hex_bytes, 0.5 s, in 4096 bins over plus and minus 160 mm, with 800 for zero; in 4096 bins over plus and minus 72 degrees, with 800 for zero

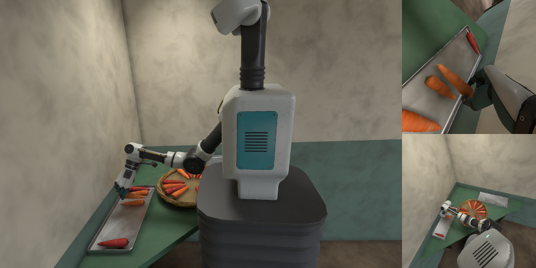R -405 631 918, -40 90 16, -6 14 -99, 13, tips 15 27 124, 15 67 125, 6 44 65, -10 41 58, -21 40 53. Base. Camera 717, -2 34 94, 100 5 0

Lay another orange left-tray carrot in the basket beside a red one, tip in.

BBB2ED659792805910FED80080080080080080080180D7E580180A7E97F980F7F5800800800
